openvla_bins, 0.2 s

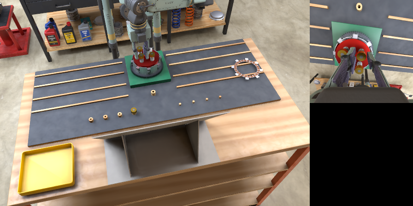R -60 -215 1161, 3 61 79, -95 27 -17, 30. Base. Camera 926, -3 -61 -79

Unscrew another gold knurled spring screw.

128 128 128 131 184 200 63 128 128 128
